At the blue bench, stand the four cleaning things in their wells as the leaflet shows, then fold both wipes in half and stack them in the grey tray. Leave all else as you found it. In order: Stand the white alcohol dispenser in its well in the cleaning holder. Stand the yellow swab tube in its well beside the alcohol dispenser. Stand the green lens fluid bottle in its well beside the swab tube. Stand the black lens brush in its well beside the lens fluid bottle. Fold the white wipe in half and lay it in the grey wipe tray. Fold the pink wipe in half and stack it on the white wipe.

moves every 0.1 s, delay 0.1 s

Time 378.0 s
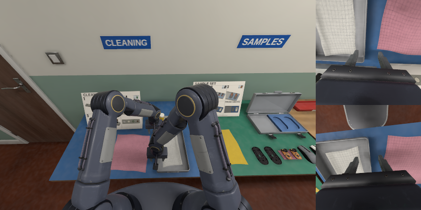C545 R496689317500600500400500499060e524557309 L490689364500600500400500499059e454573323

R450499495500502501500 L447499495500502501500e464493494
R451499495 L449499494500503501500
R452499495500502500500 L452499494
R451499494 L460499496500502500500
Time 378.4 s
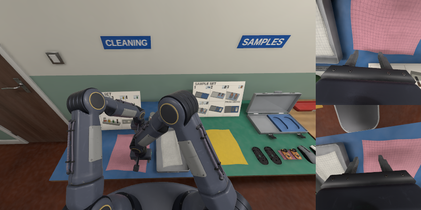C545 R474689315500600500400500502060e513562307 L467689362500600500400500503059e438570320

R455499495501502501500 L473499497
R464500496 L486499498
R477500497500501501500e490511500
R488499499
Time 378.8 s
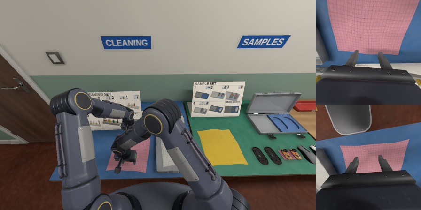C545 R455689313500600500400500505060e502568304 L454689361500600500400500505059e430569318

hold
hold
hold
R501510499 L500510499
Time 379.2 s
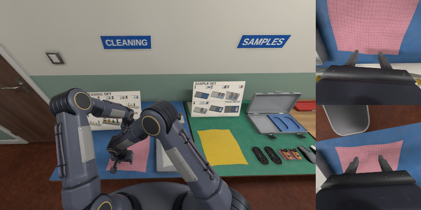C545 R451688313500600500400500505060e501569304 L454688361500600500400500505059e429569318

R502521499 L500521499
R501523499 L500524499
R501521499 L500521499
R501516499 L500515499
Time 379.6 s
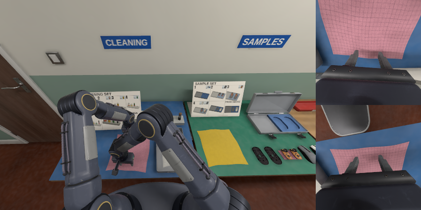C545 R451697312500600500400500505060e498574305 L453697361500600500400500505059e431573321

R501510499 L501510499
R501505499 L501505499
R501501499500500500490 L501501499500500500490
R501502498500500500490 L501501500500500500490
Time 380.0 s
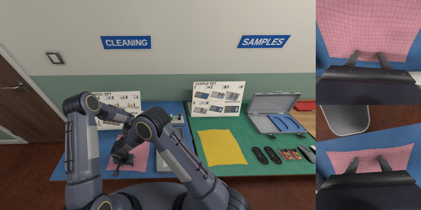C545 R451701313500600500400500505060e495577306 L453701361500600500400500505059e431577323

R501502498500500500490 L501501500500500500490
hold
R501501498500500500490
R501501498500500500490 L501501500500500500490
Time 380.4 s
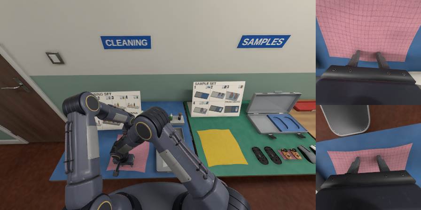C545 R451701313500600500400500505046e495578306 L453701361500600500400500505050e431577323

R501502498500500500490 L500501500500500500490
R501502498500500500490 L500501500500500500490
R501501498500500500490
R501502498500500500490
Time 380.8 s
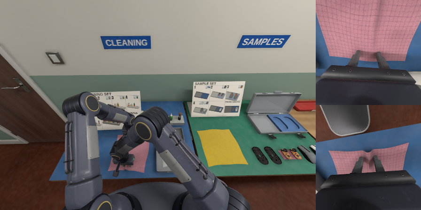C545 R451701313500600500400500505027e495577305 L453701361500600500400500505049e431577324

R501502498500500500490 L501501499500500500490
R501501498500500500490 L501501499500500500490
R501501498500500500491 L501501499500500500490
R501501498500500500493 L501501499500500500490
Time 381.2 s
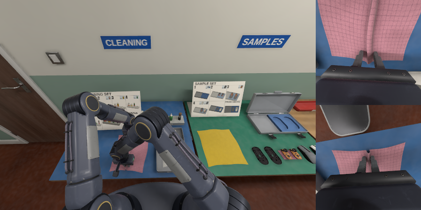C545 R451701312500600500400500505007e495577305 L453701361500600500400500505025e431577323

R501500498 L501500499500500500490
R501500498500499500495 L501499499500500500490
R501499498 L501499499500500500493
R501498498 L501498500500500500494
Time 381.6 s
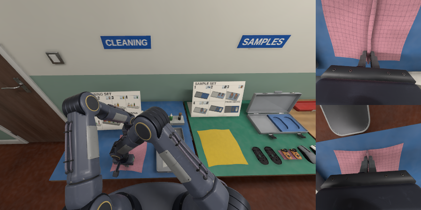C545 R451700312500600500400500505002e495577305 L453700361500600500400500505006e431577323

R501497499 L500497500
R501496499 L501496500
R501494499 L501495500
R500492499 L501493500
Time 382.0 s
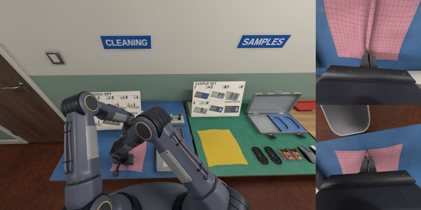C545 R451699312500600500400500504002e496576305 L453699361500600499400500505003e431576323

R500491498 L501490499
R501490498 L501489499
R502489499 L501489499
R501493499 L501493499
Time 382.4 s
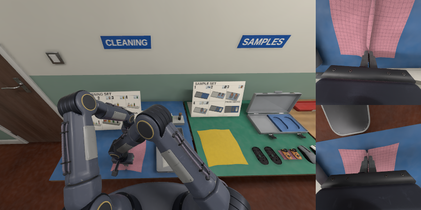C545 R451695312500600500400500504002e497574304 L453695361500600500400500505003e430574321

hold
L501499500
hold
hold
R504487500 L504487500
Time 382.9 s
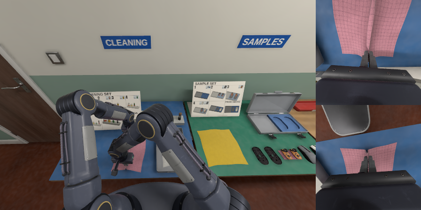C545 R451694312500600500400500504002e498573304 L453694361500600499400500505003e430573321

R508474500 L507474500
R512465500e523477501 L512465499
R516460500 L516460500
R523461501 L523460501
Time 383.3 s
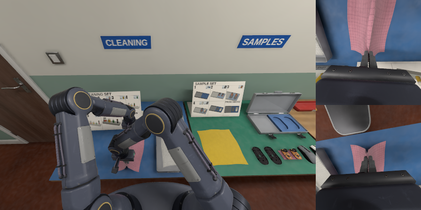C545 R455683313500600500400500504002e504566303 L457683361500600500400500504003e431567317

R530466502499499500500 L528466502500499501500
R540472504499497500500 L536473503500497501500
R550478505500496500500 L542478505500495500500
R555486505500496499500 L546485505500495500500e523503505
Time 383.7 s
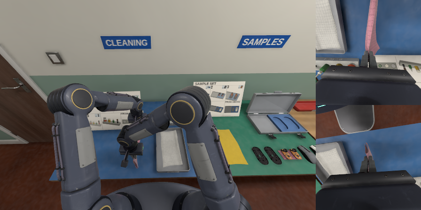C545 R470669314499600500400499501002e520554302 L470669363500600500400500501003e437560313

R554491506500496499500 L547490505500496500500
R552494506500496499500 L546494504500496500500
R549496505500496500500 L543496503500496500500
R542502503 L538501502
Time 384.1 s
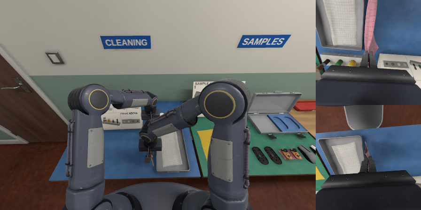C545 R493665317500600500400500495002e538546300 L490665366499600500400499495003e448561315

R534508501 L533508502
R521516500 L522516501
R511522500 L512522500
R509524500 L508524500
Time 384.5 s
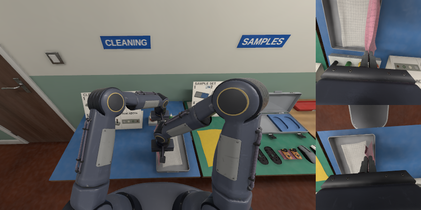C545 R505670318499600500400499494002e546546300 L502670367499600499400499494003e458567319

R512524499 L511524499
R518521500 L518521500
R523518501 L523518501
R525518500e504509512 L525518500
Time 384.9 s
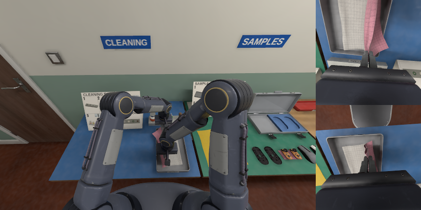C545 R512680319499600500400499494002e542550306 L509680367499600499400499494003e464573322

R524518500e503510513 L524518500
R523518500 L524518500
R522518501 L522518501
R520518500 L519518500
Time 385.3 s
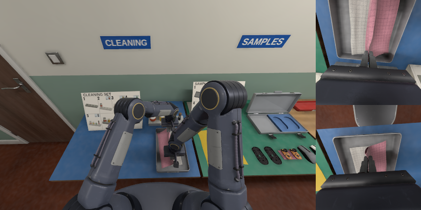C545 R522689319499600500400499494002e543554311 L520688368499600499400499494003e473582324

R518518500 L518518500
R516517500 L516517500
R513514500 L513514500
R507507500 L507507500
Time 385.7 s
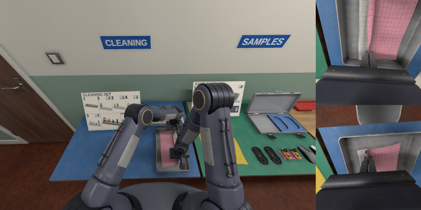C545 R530697320499600500400499494002e540560316 L527697368499600499400499494003e480591325

hold
R500500499 L499500499
hold
hold
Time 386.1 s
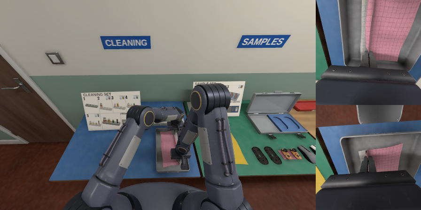C545 R532698320499600500400499494002e539561317 L529698368499600500400499494003e482594325

hold
R498500499 L499500499
L498500499
R498500499
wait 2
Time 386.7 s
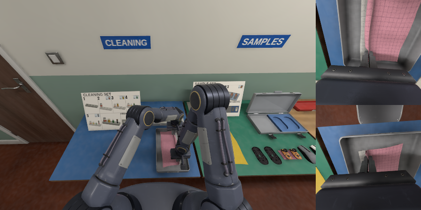C545 R531698320499600500400499494002e538561317 L528698368500600500400499494003e481594325

hold
R499500499500500500540 L499499499501500500540
R499500499500500500540 L499499499501500500540
R500499499500499500540 L500500499500500500540
R500499499500499500540 L500500499500500500540
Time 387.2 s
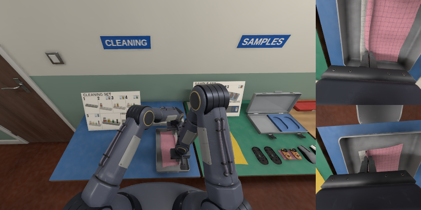C545 R531698320499600500400499494002e538561317 L528698368500600500400500494003e481593325

R500500499500500499540 L499499499500500500540
L499499499500500500527
hold
hold
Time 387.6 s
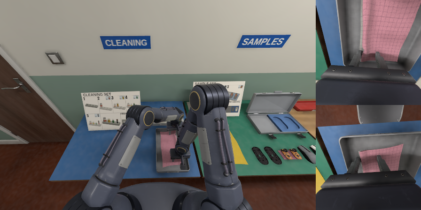C545 R531698320500600500400500494056e538562317 L528698368499600500400499494043e482593325

hold
hold
R499493499 L500493499
R499483499 L500483499
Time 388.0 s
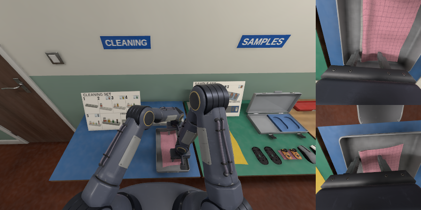C545 R531698320500600500400500494056e538561317 L528698368499600500400499494055e482593325

R500473498 L500472499e492485498
R500463498 L499462499
R499458499 L499457500
R500457499 L499456499
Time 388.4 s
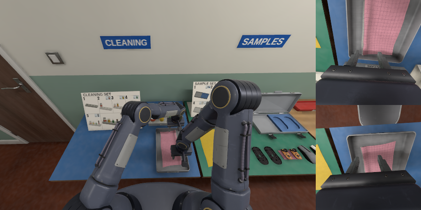C545 R531684320500600500400500494056e550553310 L528684368500600500400500494055e479586323

R500463498 L499463498
R499472499 L500471499
R499484499 L500483499
R499494500 L499493500
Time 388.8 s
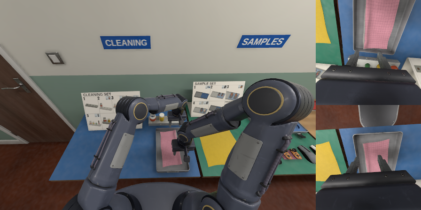C545 R531670320500600500400500494056e563544297 L528670368499600500400500494055e476577321

hold
R499499499
hold
hold
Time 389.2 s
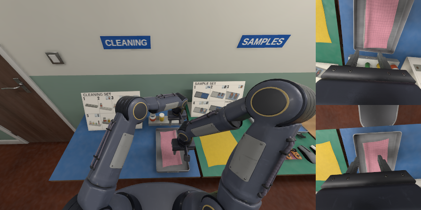C545 R531669320500600500400500494056e564544295 L528669368499600500400499494055e476577320

hold
hold
hold
hold
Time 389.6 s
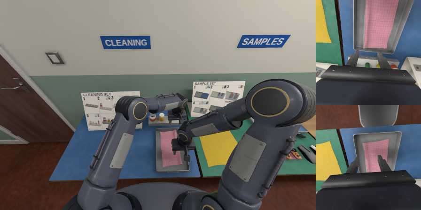C545 R531669320500600500400500494056e564544295 L528669368499600500400499494055e476577320

hold
hold
hold
hold
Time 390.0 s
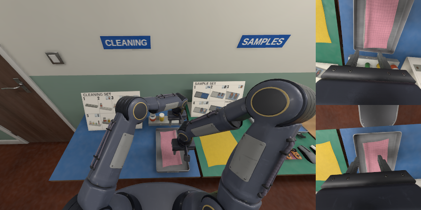C545 R531669320500600500400500494056e564544295 L528669368499600500400499494055e476577320

done
